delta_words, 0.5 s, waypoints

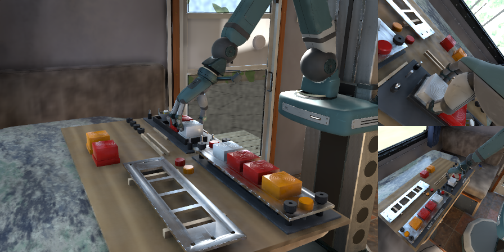R 5 300 973, -1 100 5, -90 1 -44, 51, tips 16 14 124, 23 79 125, 6 79 125. Base. Camera 681, 0 30 95, 100 0 0

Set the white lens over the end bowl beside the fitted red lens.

R down 1 tipaway 0 open 14t500493500i500507500m500507500 B500500500
